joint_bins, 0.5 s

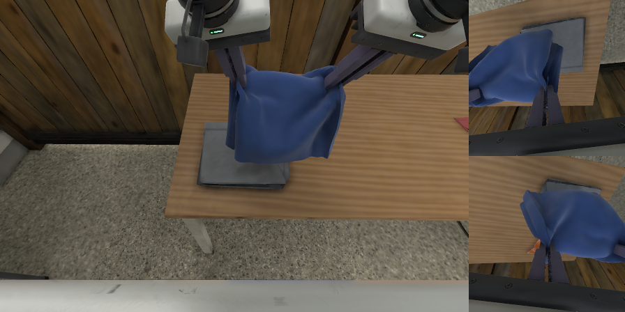R joints 85 54 -59 117 82 -94 63, 491 -197 1115, 44 18 -88, -1 98 20, 6. L joints 111 22 -90 103 87 -78 82, 497 -8 1116, 42 -20 -88, 8 98 -19, 4. Torso joints 393. Base. Head 0 55. Camera 143 0 1352, 58 0 -81, 0 -100 0

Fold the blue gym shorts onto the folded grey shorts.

128 128 128 128 128 128 128 9 128 128 128 128 128 128 128 4 128 128 128 128 128 128
